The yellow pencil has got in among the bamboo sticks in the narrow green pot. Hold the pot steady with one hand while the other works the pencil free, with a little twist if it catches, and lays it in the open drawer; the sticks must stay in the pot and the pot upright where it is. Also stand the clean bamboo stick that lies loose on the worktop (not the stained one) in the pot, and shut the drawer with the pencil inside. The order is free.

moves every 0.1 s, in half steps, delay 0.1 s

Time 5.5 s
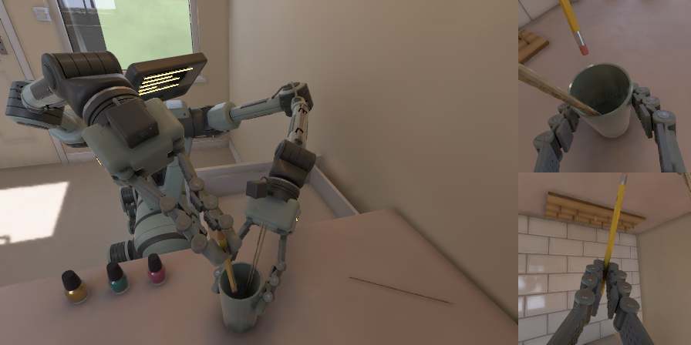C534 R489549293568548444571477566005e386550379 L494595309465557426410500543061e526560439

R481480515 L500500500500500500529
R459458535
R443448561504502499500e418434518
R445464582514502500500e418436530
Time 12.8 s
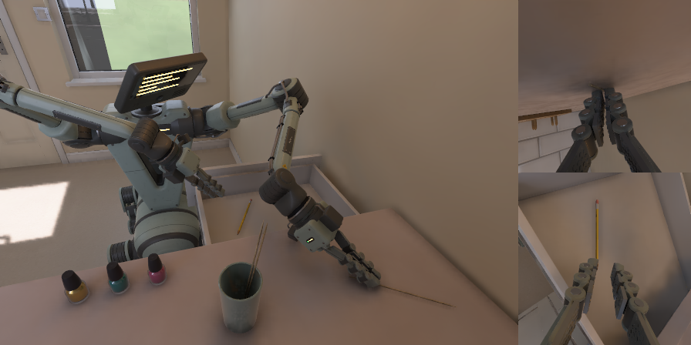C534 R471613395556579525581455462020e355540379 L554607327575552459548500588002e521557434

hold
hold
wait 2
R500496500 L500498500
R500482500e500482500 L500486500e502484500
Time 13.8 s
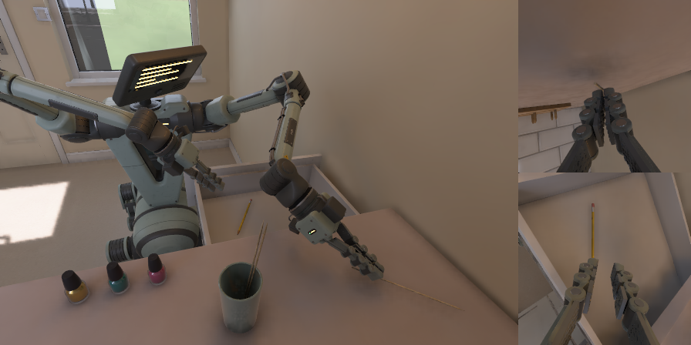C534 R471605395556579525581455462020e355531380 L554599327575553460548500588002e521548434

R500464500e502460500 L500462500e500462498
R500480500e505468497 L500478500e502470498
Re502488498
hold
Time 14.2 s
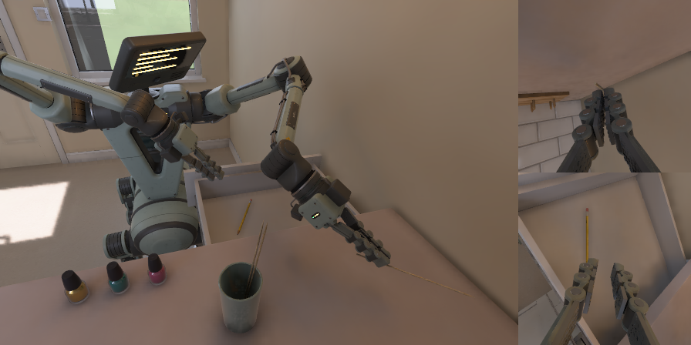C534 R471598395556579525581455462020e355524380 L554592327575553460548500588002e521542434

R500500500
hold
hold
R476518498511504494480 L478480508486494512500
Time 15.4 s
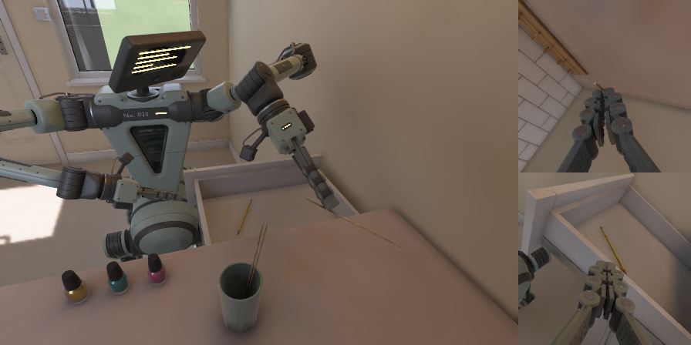C534 R439624398580540545558469425000e306578373 L525567339551562440500569572002e528537454

R457562586537506486500 L423446513465474563500e502494514
R469556598533504487500 L425450509467474563500e499494508
R476550603530502489500 L426452503471474564500e497496504
R479550606530500491500 L429456500474474565500e496496497
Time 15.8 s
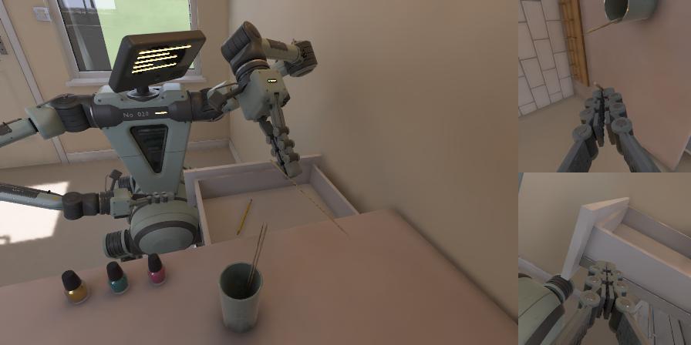C534 R430637418585517549552485416000e296601383 L508554342533565431452574547002e528535456

R480548604528500491500 L430460494476474567500
R483538584524500492500 L431466490478474567500
R488528559517500495500 L436472483482476566500
R493516531e502518511 L457488456486480554500
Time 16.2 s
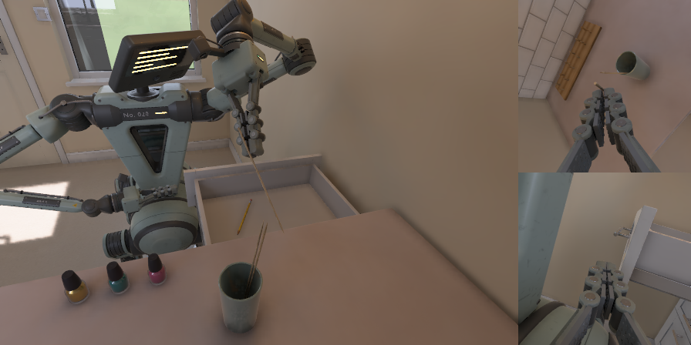C534 R426646438586501550550498414000e294617393 L492546340514564425413545522002e526534454

L481506434491486541500
L499516435494494523500
L510514453e495512471
L508508477e499510482
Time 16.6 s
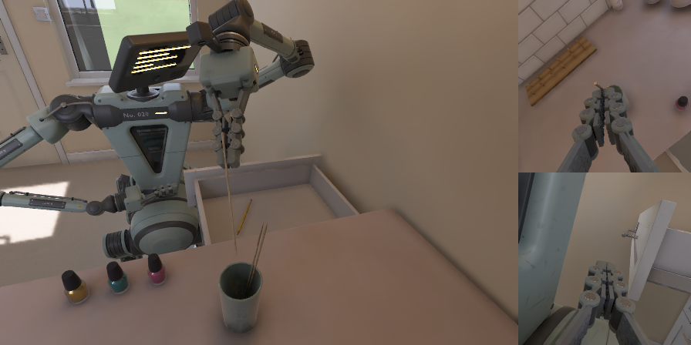C534 R425647440586500550550500414000e294617393 L488547328504563422403521512002e524535446

hold
L502500500
hold
L500504498
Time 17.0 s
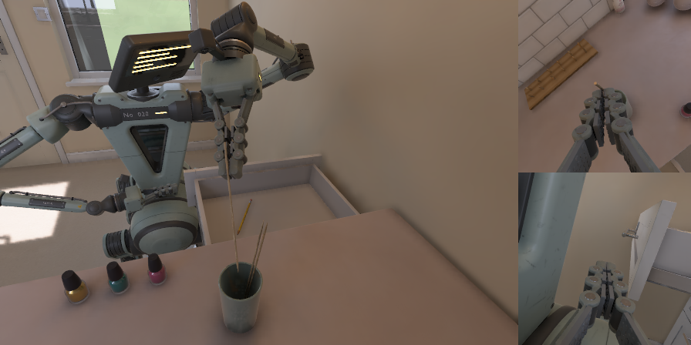C534 R425647440586500551551499414000e294617393 L489548326504562422403522512002e524536446

L499524496504498499500
L499546494510498500500
L498568486514500500500
L499580482516500499500
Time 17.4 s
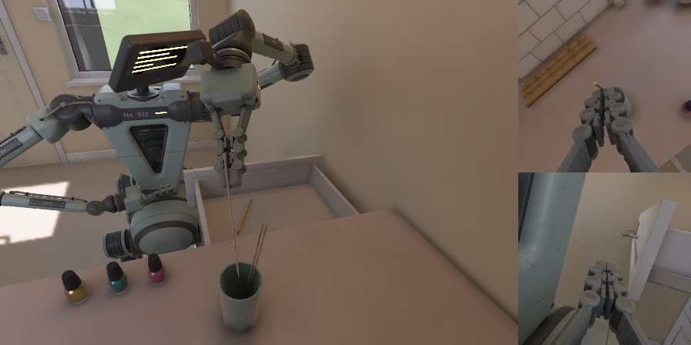C534 R425647440586501551551499414000e294617393 L489555325505566425403521512002e523537443

L500578480516500499500e492518466
L501568480514500498500e492520466
L502548486508500499500
L501528494504498501500
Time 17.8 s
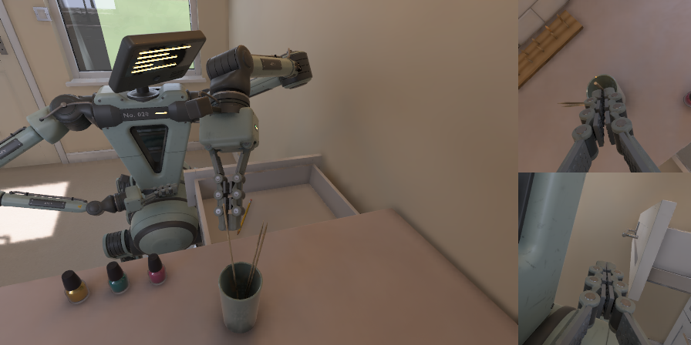C534 R425647440586500551551500414000e294617393 L489571320506574433403521515002e522541437

L500512500
hold
hold
hold
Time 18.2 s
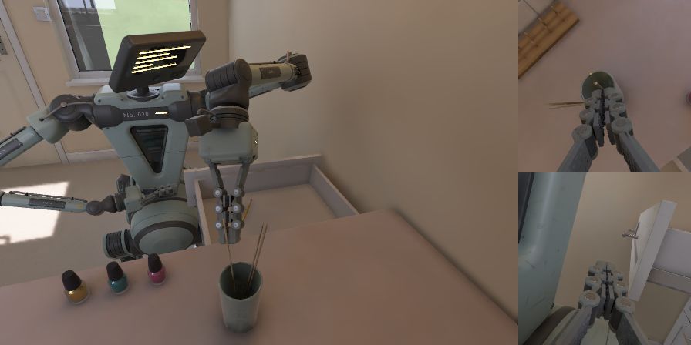C534 R425647440586500551551499414000e294617393 L489574320506575434403520514002e522541436

L502500500500500500512
hold
hold
hold
hold
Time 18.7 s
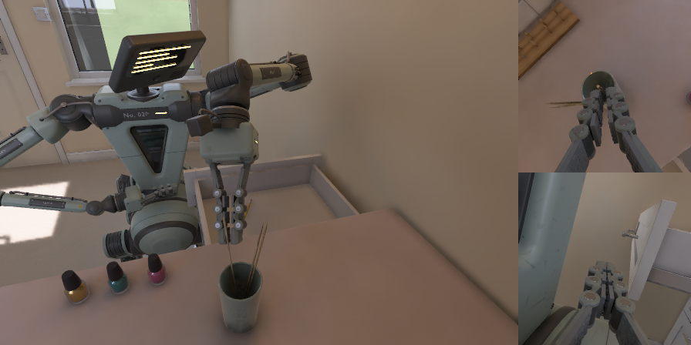C534 R425647440586501551551500414000e294617393 L489574320506575434403520514018e522541436

hold
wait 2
R519500505 L497488518500502500500
R542500514502500500500 L493474541
R559500521 L491462565
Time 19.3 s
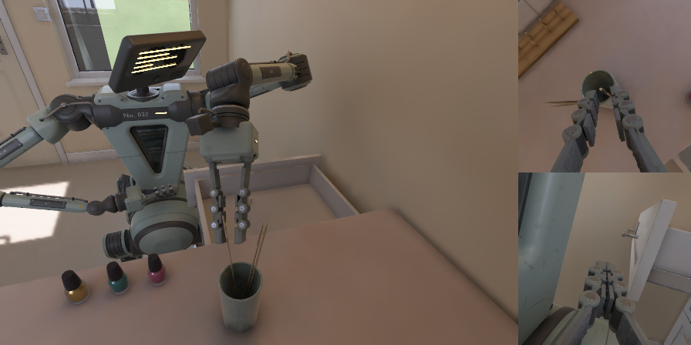C534 R428647441586500551551500414000e299621391 L489572323505575434403520515018e523540440

R564500515 L487460583
R553500485500500500500 L486460593e524492561
R538500448500502500500 L485462595e522496559
R532494420500514502500 L488468579e516496549
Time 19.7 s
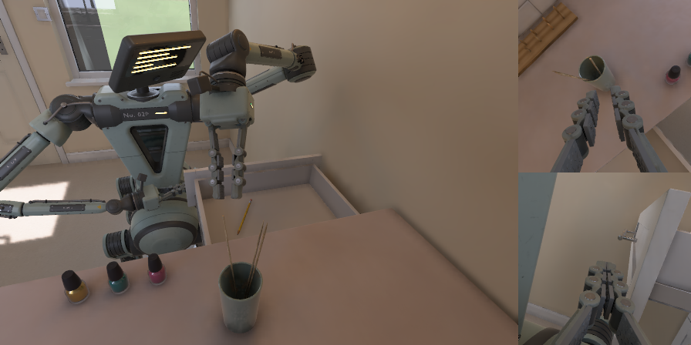C534 R440647440586500551551500414000e309626385 L486563342505574433403520515018e528538453

R536490401497528506500 L490478557e508496534
R536486399499532506500 L495492528
R534486400499534506500 L499498508
R532486400497536508500
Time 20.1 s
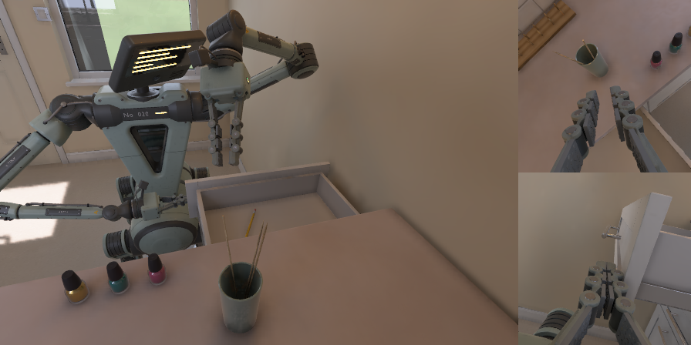C534 R448645420594503533533501406000e308627387 L484559352505574433403520515018e530537458

R532484398497536508500
R532484400499534508500
R532486400499534508500
R534486400501536506500e529526499
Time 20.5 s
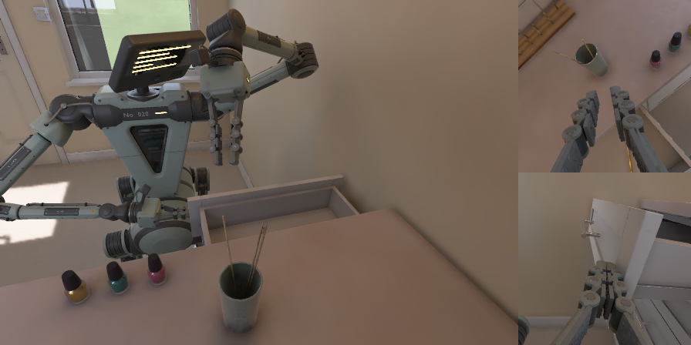C534 R455642398599509506506501400000e310630388 L484559352505575434403520515018e530537458

R533484402501536506500e539530499
R535484405501536508500e546528494
R535484407501536508500e555524489
R532486408503536509500e561522486
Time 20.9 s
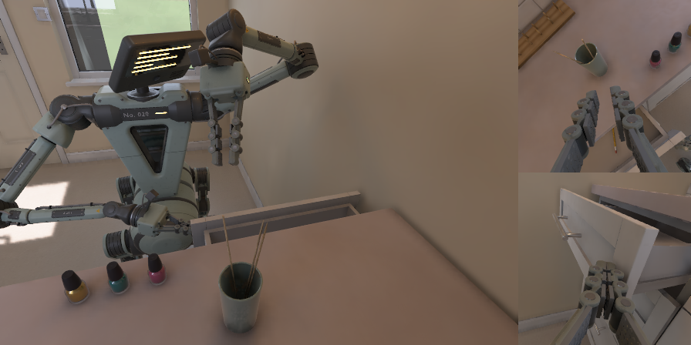C534 R463638376596514478477501403000e321637387 L484558352505575434403520515018e530537458

R532484408503536507500
R532484408501534506500
R532486412501530506500
R525492427501520504500
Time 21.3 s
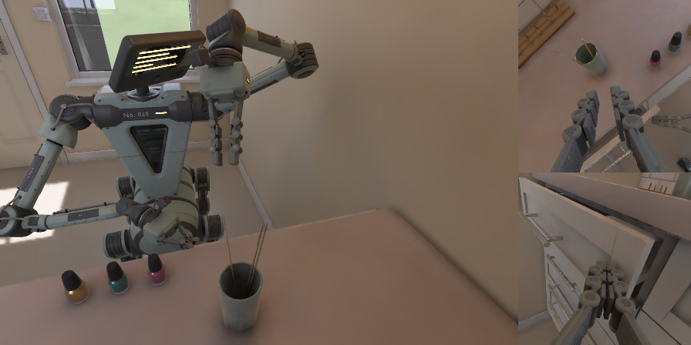C534 R470635356586519453452501412000e336640384 L484559352505575434403520515018e530537458

R518496446
R512500464
R508502477
R504504487
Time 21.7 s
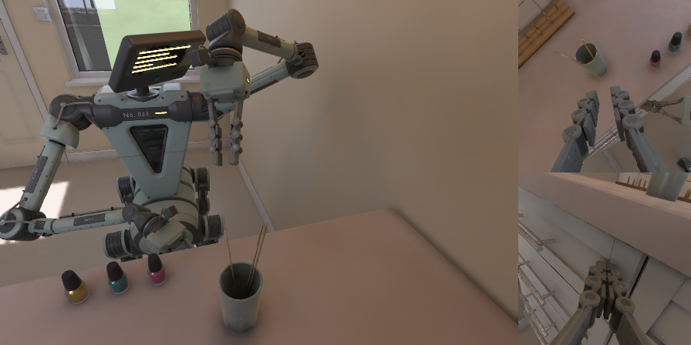C534 R474634345583520448447501415000e339638381 L484559352505575434403520515018e530537458

R504504487500502502500
hold
hold
hold
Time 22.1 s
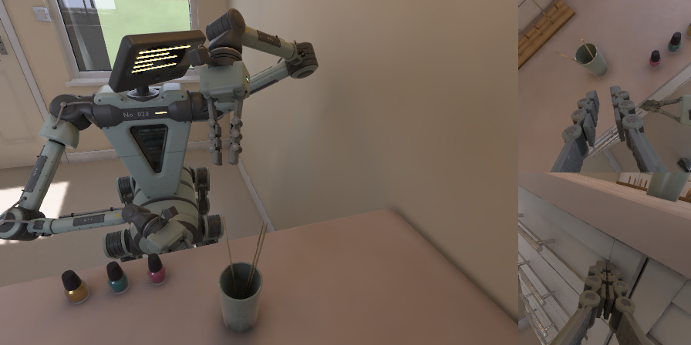C534 R474634345583520448447500415000e339638380 L484558352505575434403520515018e530537458

hold
L503502496
L503504496
L503504496
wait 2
R497504506500502500520
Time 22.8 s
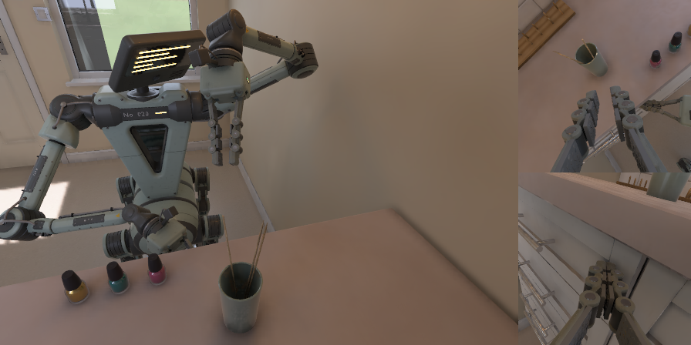C534 R474634345583520448447500415000e339638380 L484559352505575434403520515018e530537458

R489502527e493516515
R474498556e478518523
R457494572e463518528
R448492574e456516529
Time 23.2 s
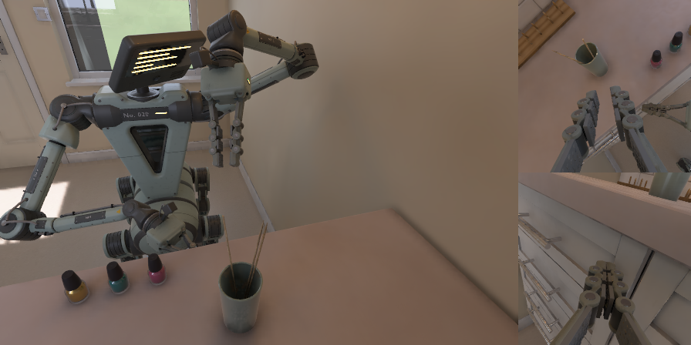C534 R469633353583520447446500416000e335641385 L484559352505575434403520515018e530537458

R445492570e454512529 L500500500500500498500
R455492559e461508526
R468494543e474506520
R484498524e486504510
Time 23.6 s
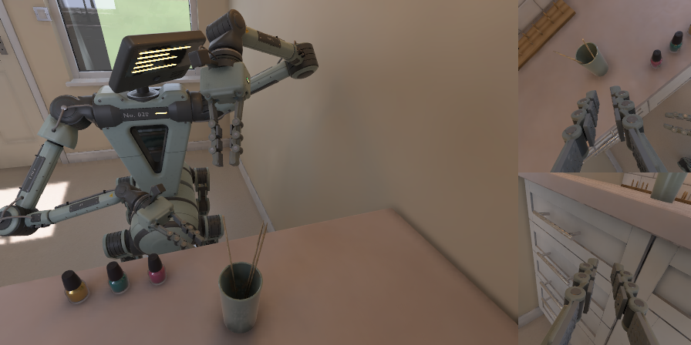C534 R459631367583520447446500416020e326643390 L484559352506575434403521515018e529537458

Re495500503
hold
hold
hold
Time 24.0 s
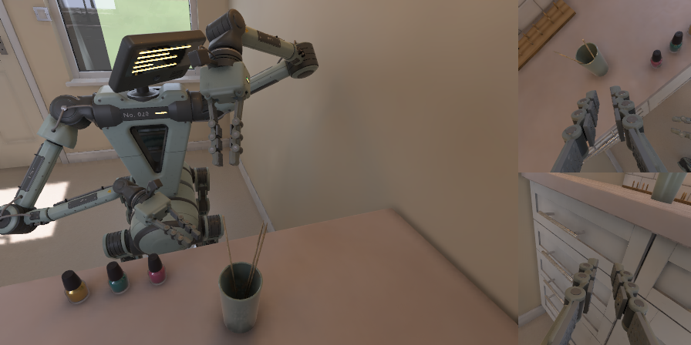C534 R457631369583520448446500416020e326643391 L484559352506575434403521515018e529537458

hold
hold
hold
hold
